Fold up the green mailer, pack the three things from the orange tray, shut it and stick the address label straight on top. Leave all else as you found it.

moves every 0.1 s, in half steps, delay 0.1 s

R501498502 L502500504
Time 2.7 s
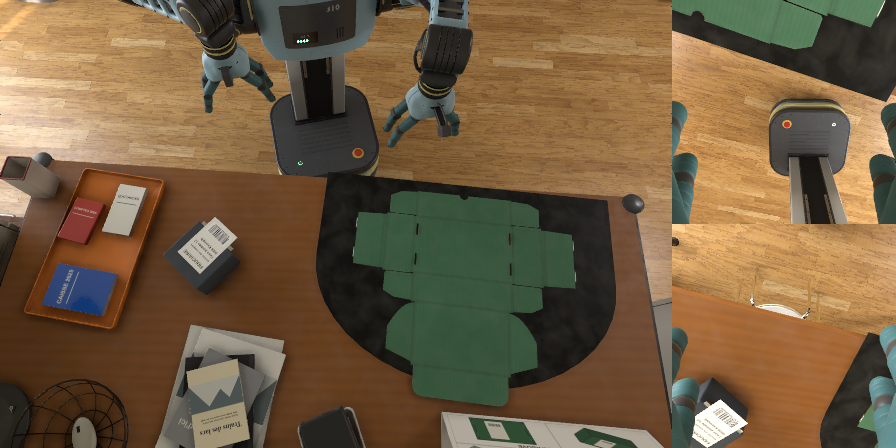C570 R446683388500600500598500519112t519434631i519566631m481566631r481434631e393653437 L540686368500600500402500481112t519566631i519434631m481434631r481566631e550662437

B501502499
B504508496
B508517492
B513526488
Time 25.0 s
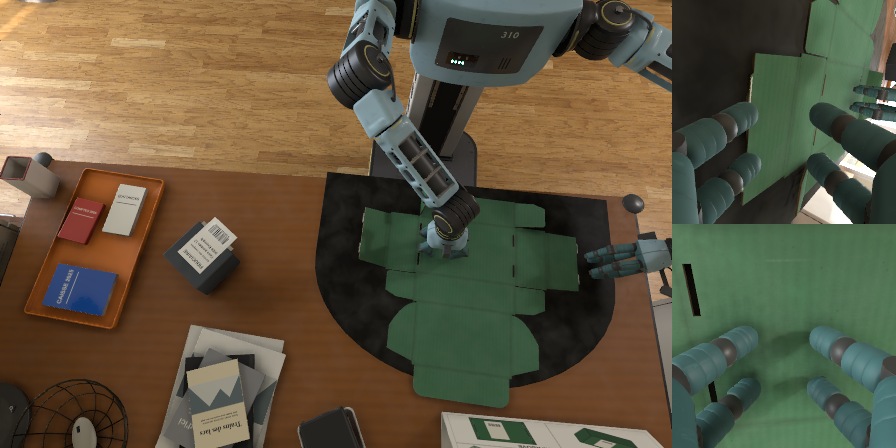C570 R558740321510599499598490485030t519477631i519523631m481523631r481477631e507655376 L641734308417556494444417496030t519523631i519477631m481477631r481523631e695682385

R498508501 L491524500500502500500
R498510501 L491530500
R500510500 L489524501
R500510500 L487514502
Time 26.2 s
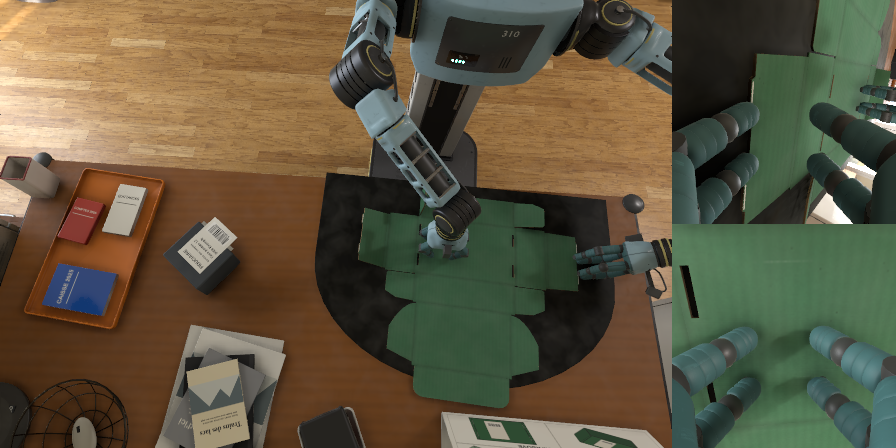C570 R558741321509600499598491485030t518477631i519523631m481523631r481477631e508656376 L637737308417556495444417497029t519523631i519477631m481474631r481523631e694684383

L484464504500498513500m500505500
L478462505499500516500m500508500
L471460506498500519500m500511499
L463460507498500519500m500513499
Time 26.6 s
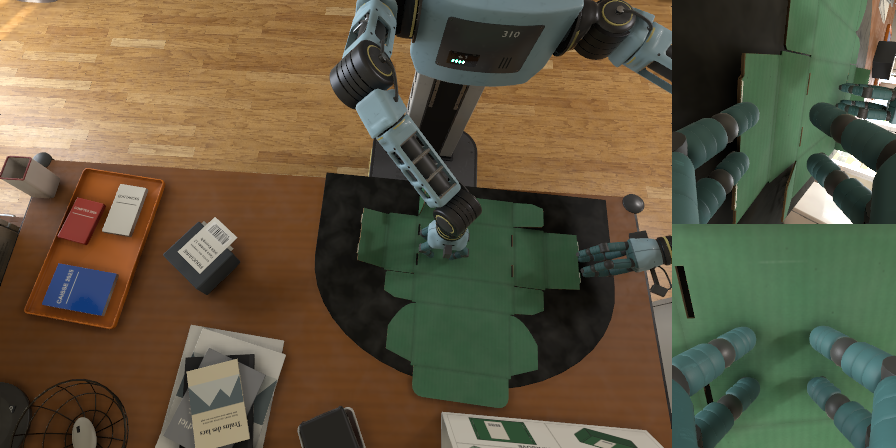C570 R558741321509600499599491485031t518476631i519523631m481523631r481476631e508655376 L635731308414550495450414497029t519523631i519477631m481469632r481523631e695683384

Rr500501500 L466462508499500516500m500513498
Rt500501500 L492462515500500504500
Rt500502500r500502500 L520462526500502491500
L528472560502502486500m500498500
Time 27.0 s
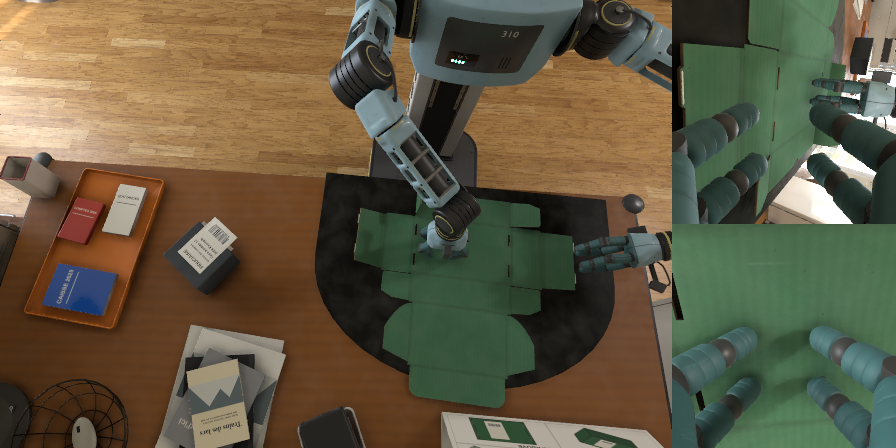C570 R558741321509600499598491485030t518477631i519523631m481523631r481477631e508655376 L632725310411545495455411498029t519523631i519477631m481482631r481523631e695683385

L516486593502506486500m500495501
L500498619502508490500
L490506626500508491500
Rt501501501 L479520618500508491500m500498500
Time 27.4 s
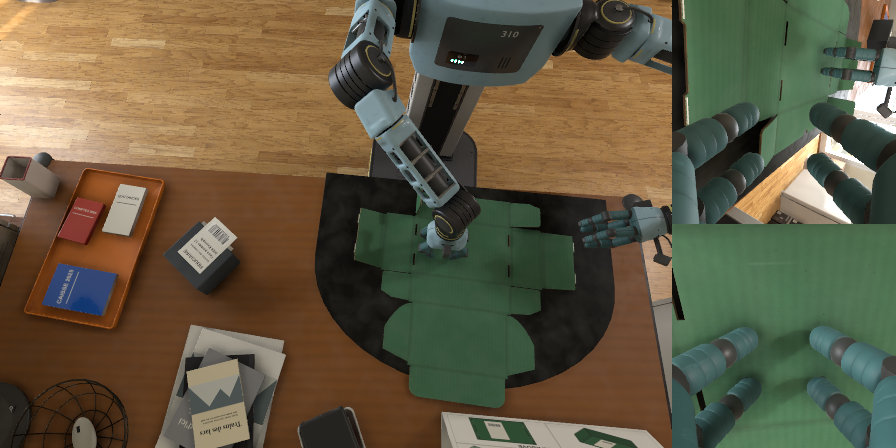C570 R558741321509600499598491485030t518477631i519523631m481523631r481477631e508655376 L635723325415552497448415499029t519523631i519477631m481478631r481523631e702680397

L468534601502508490500
Rr500501501 L453554571502506490500
L447566541503504492500
Rr500499500 L457552517
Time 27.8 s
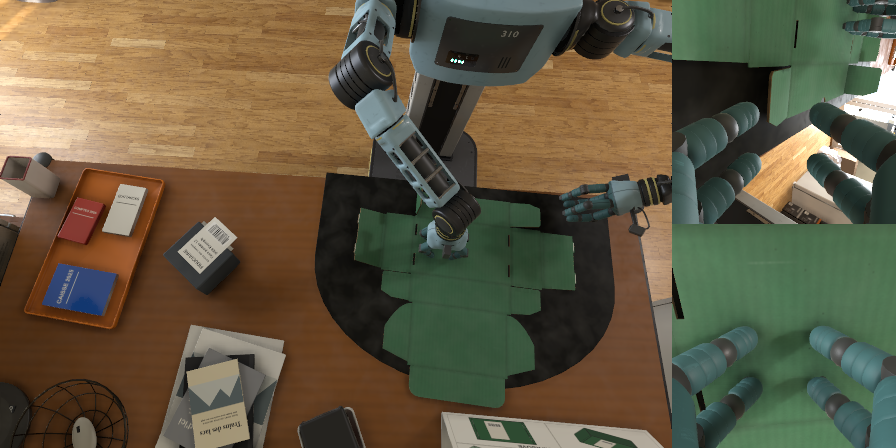C570 R558741321509600499599491486030t519477631i519523631m481523631r481478631e508656376 L629729341418557500443418500029t519523631i519477631m481477631r481523631e706680409

Rt500501500 L477528507
L492508502499500498500
hold
hold
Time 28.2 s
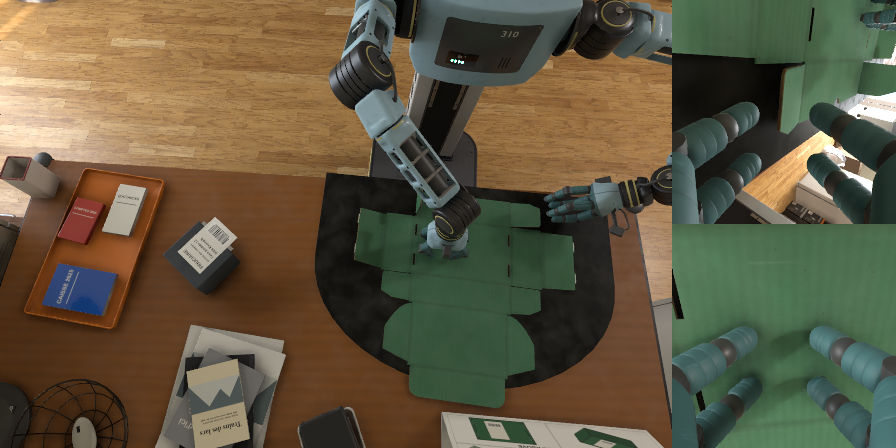C570 R558741321509600499599491486031t518477631i519523631m481523631r481477631e508656376 L625735343419558501442419500029t519523631i519477631m481477631r481523631e705681407

Rr500499500 L490504503499500498500
L480512505500500496500
Rt501502500 L472518507500498496500
L470518506500498496500
